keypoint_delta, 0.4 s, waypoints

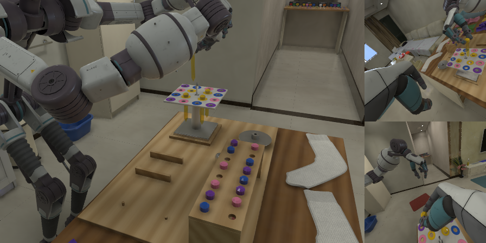R 40 239 1027, -50 71 50, 70 0 71, 5, tips 22 42 154, 23 77 156, 9 56 79. L 161 225 1295, 1 100 0, -63 0 78, 17, tips 22 -32 153, 23 -85 155, 9 -54 93. Base. Camera 571, 0 45 89, 100 1 0

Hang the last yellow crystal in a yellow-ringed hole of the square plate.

R505540506493491505486491500t501508498i501492498m500499500 L500500499503500496497500503t500500500i500500500m500500500 B500500500
